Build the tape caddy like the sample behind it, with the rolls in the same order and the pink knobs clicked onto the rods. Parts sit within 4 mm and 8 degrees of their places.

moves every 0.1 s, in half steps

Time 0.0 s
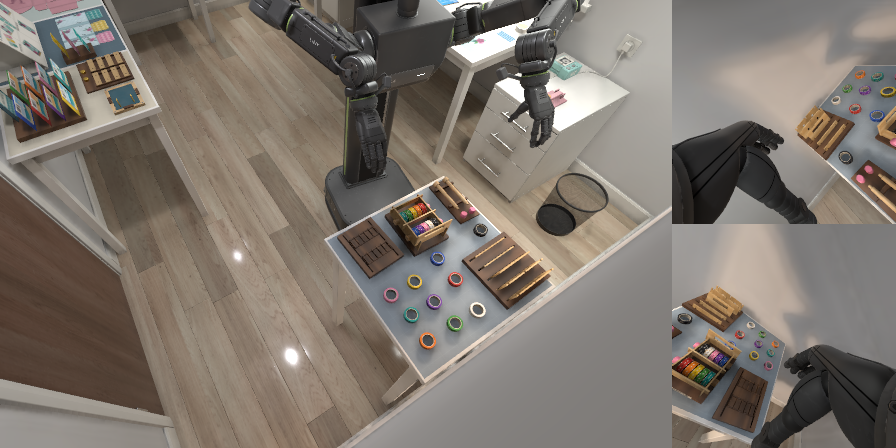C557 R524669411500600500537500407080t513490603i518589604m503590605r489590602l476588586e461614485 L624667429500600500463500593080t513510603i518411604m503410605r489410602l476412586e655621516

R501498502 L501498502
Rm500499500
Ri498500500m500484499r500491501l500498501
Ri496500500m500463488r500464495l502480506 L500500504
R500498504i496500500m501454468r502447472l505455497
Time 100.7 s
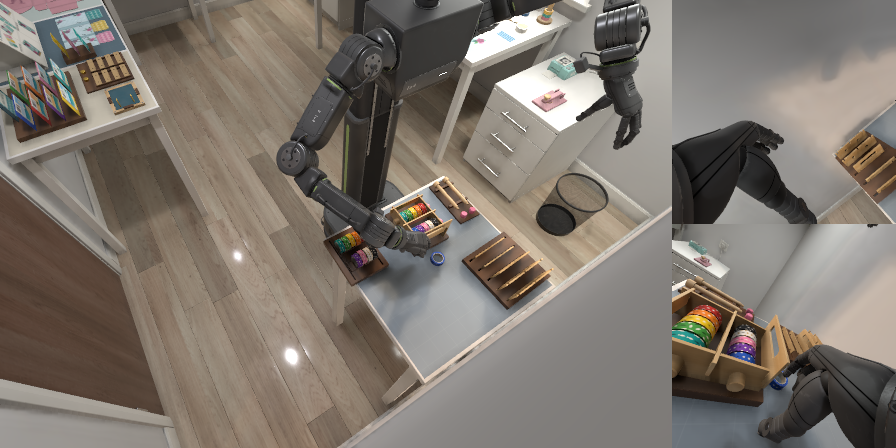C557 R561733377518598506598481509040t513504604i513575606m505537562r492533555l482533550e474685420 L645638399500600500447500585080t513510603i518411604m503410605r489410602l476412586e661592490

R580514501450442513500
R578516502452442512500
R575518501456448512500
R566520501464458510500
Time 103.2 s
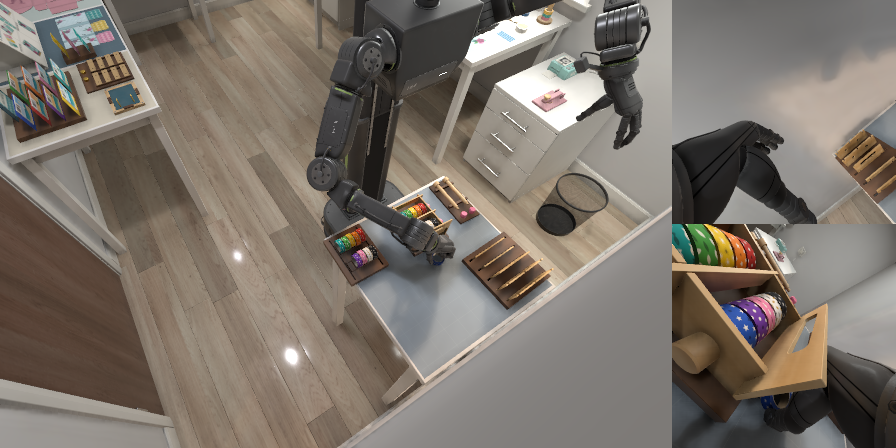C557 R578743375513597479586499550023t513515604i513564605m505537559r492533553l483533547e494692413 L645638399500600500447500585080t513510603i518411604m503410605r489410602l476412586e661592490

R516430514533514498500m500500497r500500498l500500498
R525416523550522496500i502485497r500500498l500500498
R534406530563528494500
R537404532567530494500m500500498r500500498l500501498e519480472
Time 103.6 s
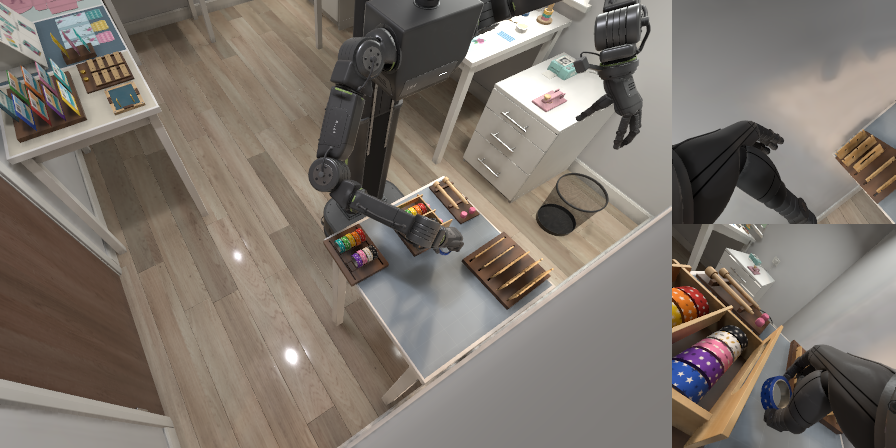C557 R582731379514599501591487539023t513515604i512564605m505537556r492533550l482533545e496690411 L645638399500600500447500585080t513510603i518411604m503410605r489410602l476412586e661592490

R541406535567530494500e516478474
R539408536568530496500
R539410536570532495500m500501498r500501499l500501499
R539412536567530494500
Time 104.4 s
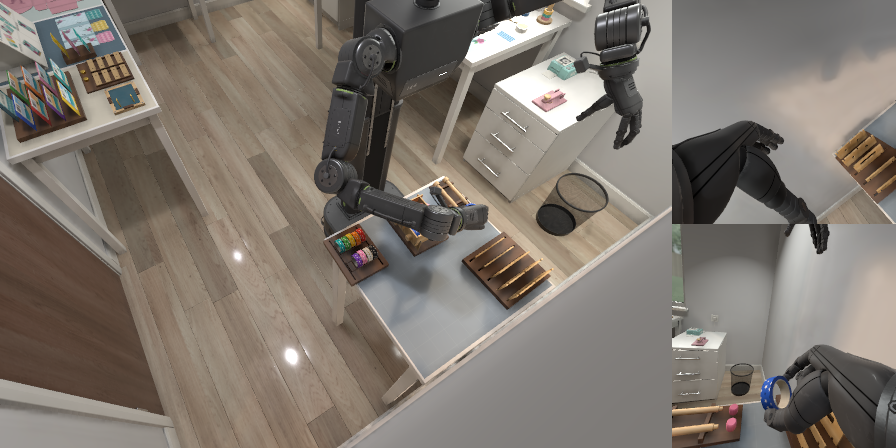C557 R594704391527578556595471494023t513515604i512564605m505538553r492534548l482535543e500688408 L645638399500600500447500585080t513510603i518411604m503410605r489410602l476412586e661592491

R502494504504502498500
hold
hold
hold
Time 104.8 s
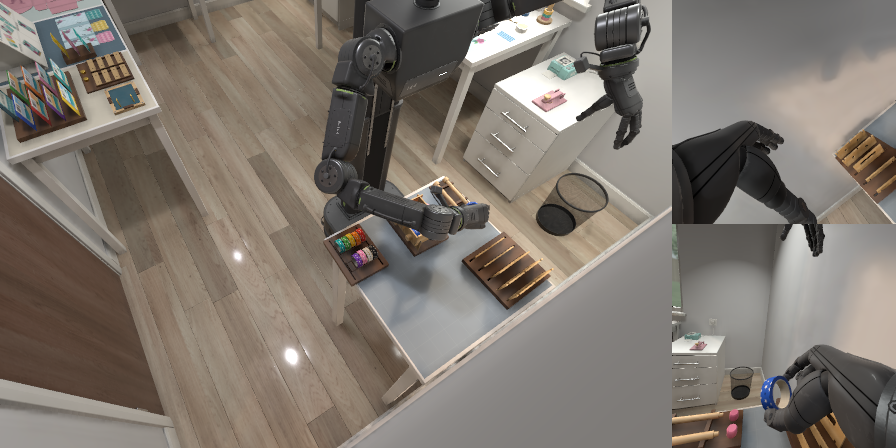C557 R595703391529577557595470492023t513515604i512564605m505538553r491535547l482535543e500688408 L645638399500600500447500585080t513510603i518411604m503410605r489410602l476412586e661592491

B500496497
B499486490
B497471480
B496458470
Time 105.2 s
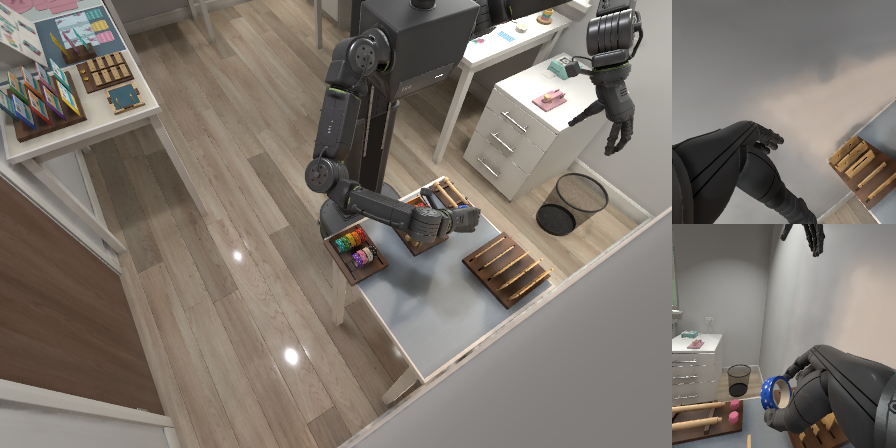C557 R584703386530577556595471489023t513515604i512564605m505538553r491535547l482535543e492688407 L635638393499600500451500587080t513510603i518411604m503410605r489410602l476412586e655592485

B495449464
B495447462
B495450464
B496458470
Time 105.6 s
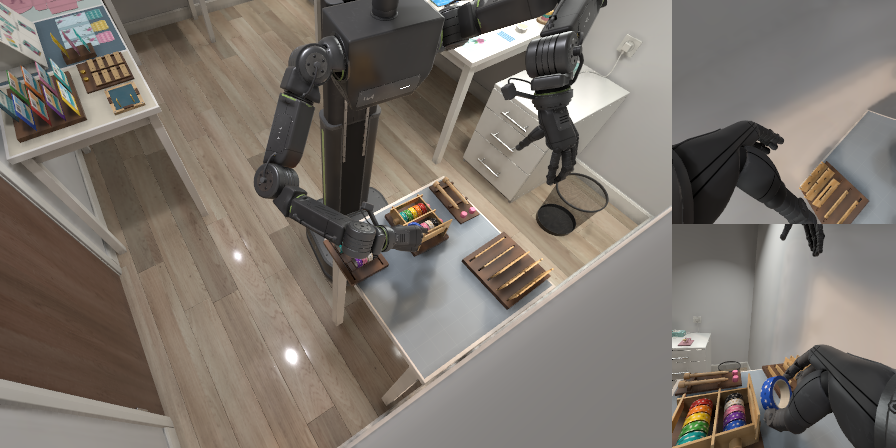C557 R548703373537576553593470478023t513515604i512564605m505538553r491535547l482535543e462688405 L599638374501600501461500592080t513510603i518411604m503410605r489410602l476412586e632592464

B498471479
B499486490
B500491493
B502483488
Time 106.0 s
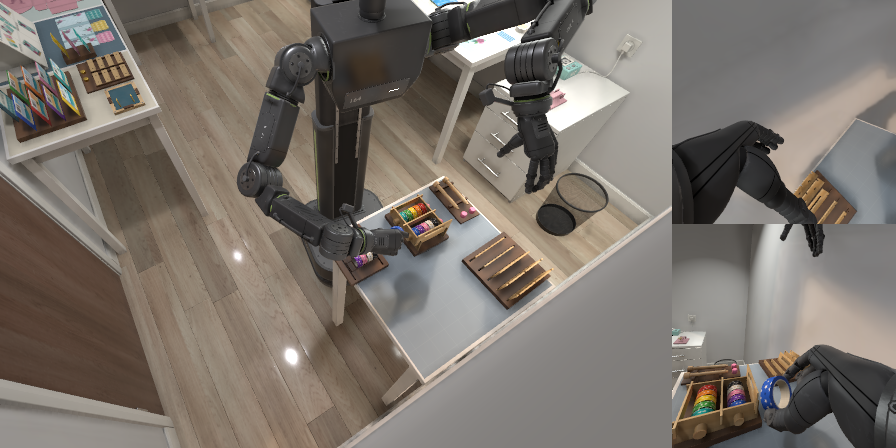C557 R539703371538577551592470475023t513515604i512564605m505538553r491535547l482535543e450688404 L591638370500600500464500593080t513510603i518411604m503410605r489410602l476412586e623592457

B503468477
B504456469
B504448464
B504447463
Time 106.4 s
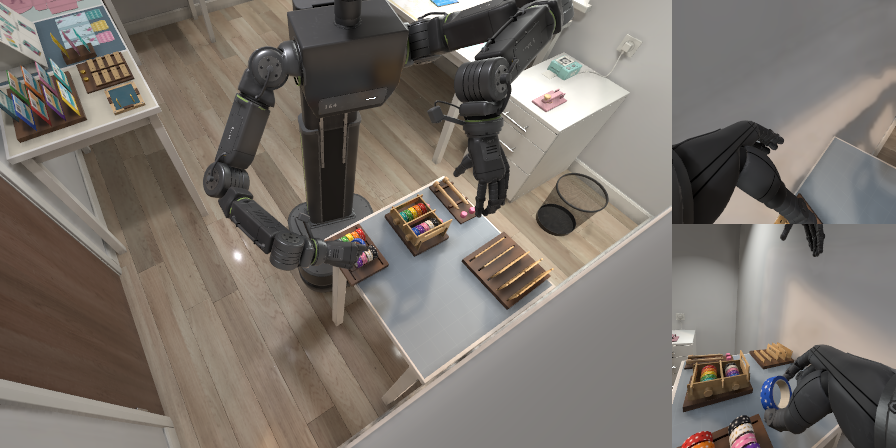C557 R508703360544577547589470466023t513515604i512564605m505538553r491535547l482535543e427688403 L559638354500600501473500596080t513510603i518411604m503410605r489410602l476412586e603592440

B504452466
B503463473
B502476483
hold
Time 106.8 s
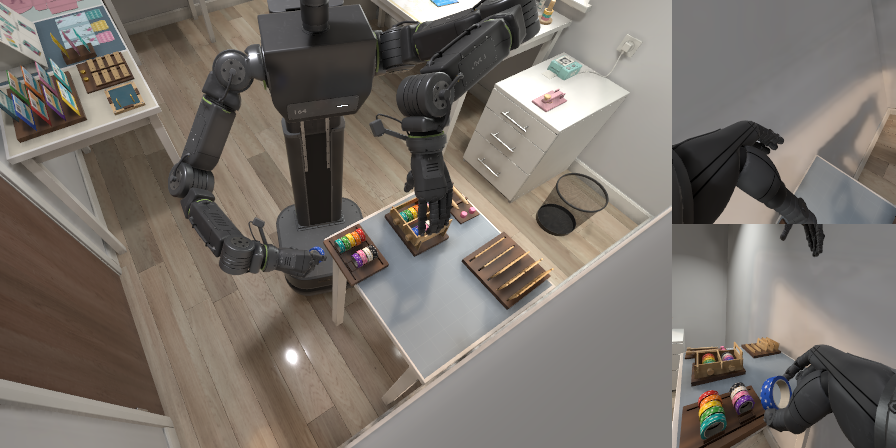C557 R487703355547577544587470460023t513515604i512564605m505538553r491535547l482535543e405688404 L537638346500600500480500598080t513510603i518411604m503410605r489410602l476412586e585592427

hold
R506498503502502499500 B500500500
R510502506512506494500
R511510508528514488500
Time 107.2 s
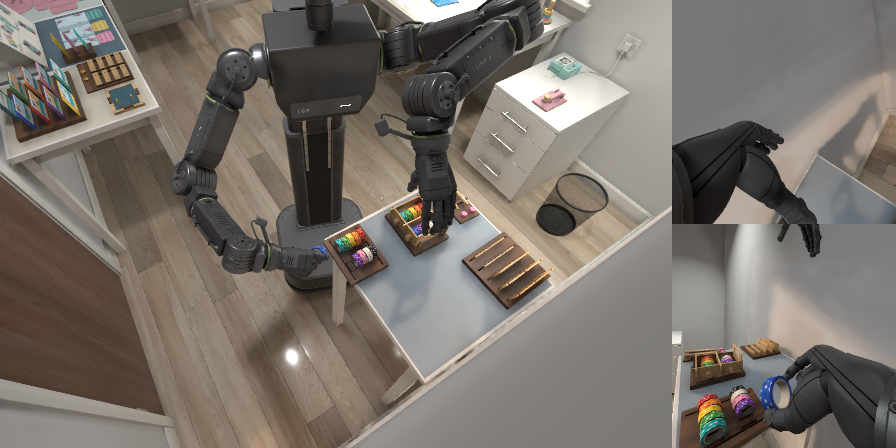C557 R489703356549574546585470458023t513515604i512564605m505538553r491535547l482535543e405688404 L538638346500600500480500598080t513510603i518411604m503410605r489410602l476412586e584592426

R525530514543522479500
R542550521557528475500
R554566526564532471500
R558576528566534470500
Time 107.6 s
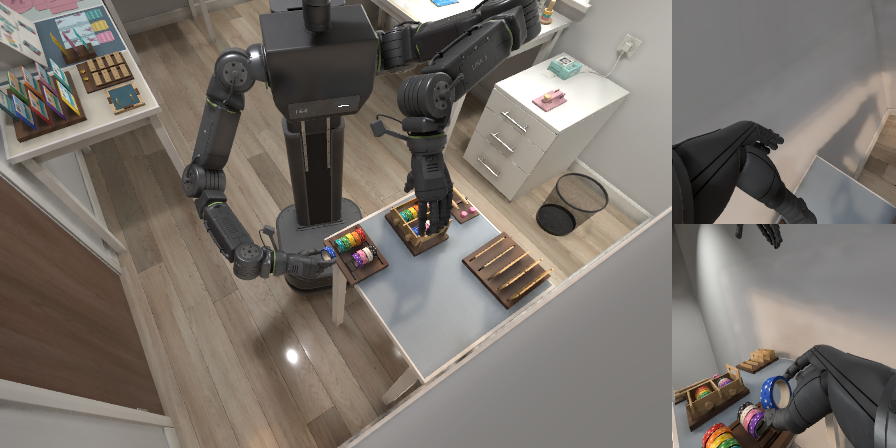C557 R496711359566549557573476436023t513515604i512564605m505538553r491535547l482535543e409696410 L537638346500600500480500598080t513510603i518411604m503410605r489410602l476412586e583592426

R559584530566534470500
R557590531566534470500
R554592530562532472500
R549588529553528477500
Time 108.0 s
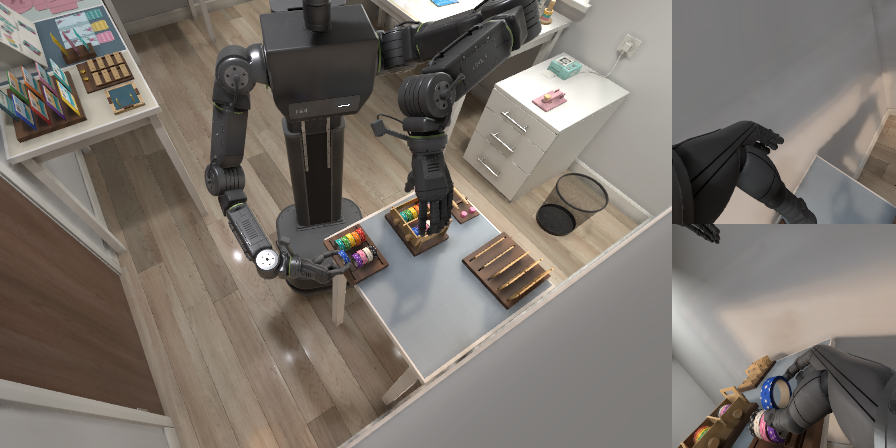C557 R506725364583514555556493417023t512515604i512564605m505538553r491535547l482535543e419706421 L537638346500600500480500598080t513510603i518411604m503410605r489410602l476412586e583592426

R535572520536518486500
R520552512
R507530505506504499500
hold
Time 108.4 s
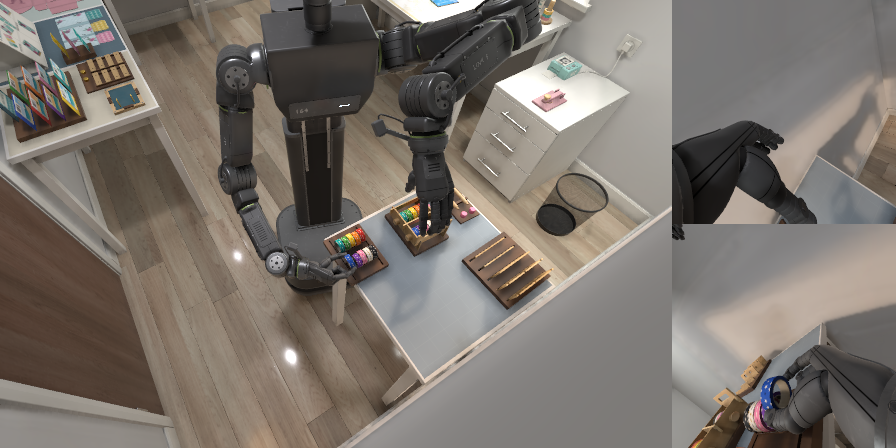C557 R510733365586504551551500414023t512515604i512564605m505538553r491535547l482535543e427709425 L538638346500600500480500598080t513510603i518411604m503410605r489410602l476412586e583592426

hold
hold
hold
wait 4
R501504506
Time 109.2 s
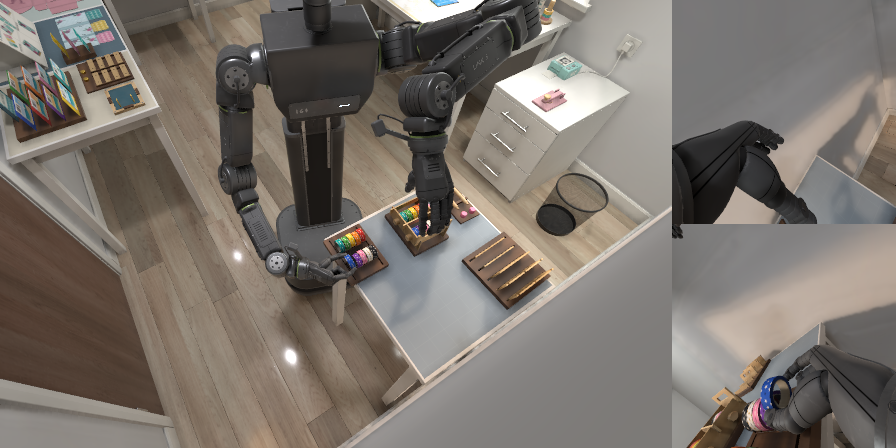C557 R510733365586504550550500414023t512515604i512564605m505538553r491535547l482535543e427709425 L538638346500600500480500598080t513510603i518411604m503410605r489410602l476412586e583592426

R504510507499498498500
R504514507
R502514504
R496510502
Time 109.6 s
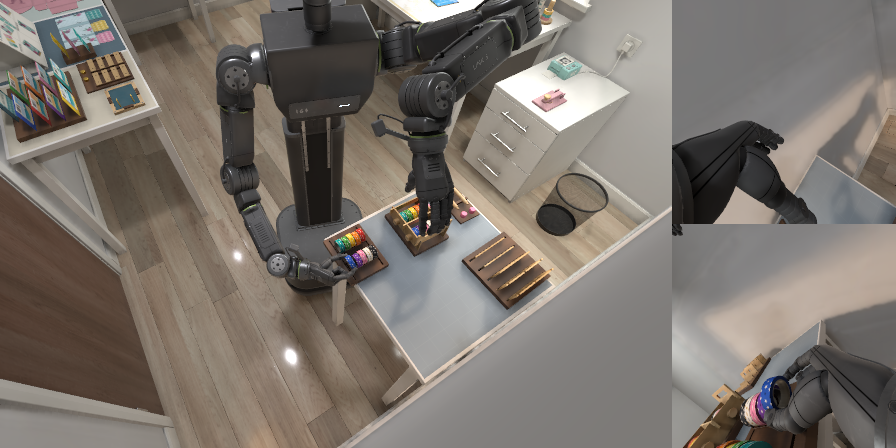C557 R510736366586503551551500414023t512515604i512564605m505538553r491535547l482535543e428709425 L538638346500600500480500598080t513510603i518411604m503410605r489410602l476412586e583592426

R493506499499500503500
R496502500493500513500
R502500504485500524500
R505502506482500530500e464490492
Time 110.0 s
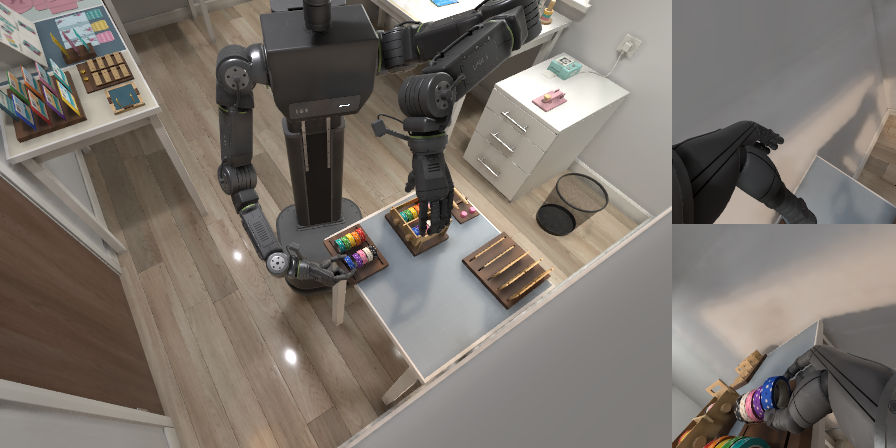C557 R510737366585513551551500414023t513515604i512564605m505538553r491535547l482535543e427709425 L538638346500600500480500598080t513510603i518411604m503410605r489410602l476412586e583592426

R508502507482500530500
R505500504486500521500
hold
hold
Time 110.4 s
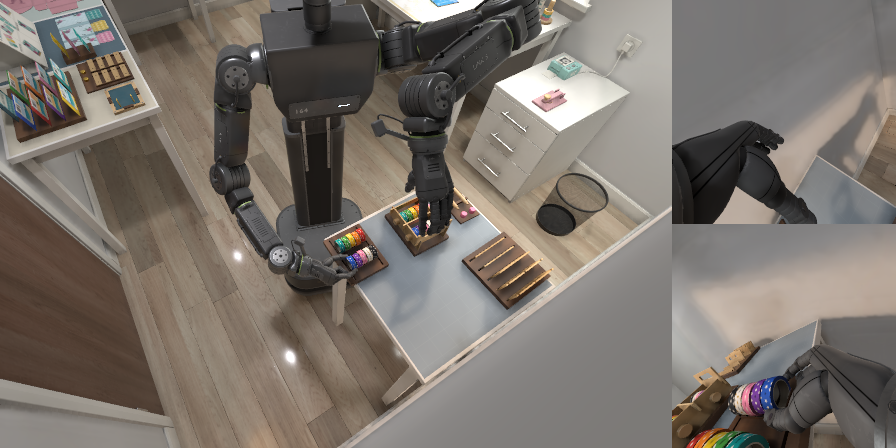C557 R511738367583526549551500414023t513515604i512564605m505538553r491535547l482535543e422708424 L538638346500600500480500598080t513510603i518411604m503410605r489410602l476412586e584592426

hold
hold
hold
R501500502 Li501500500r500507501l500501501
Lm501500500r500532497l501517506
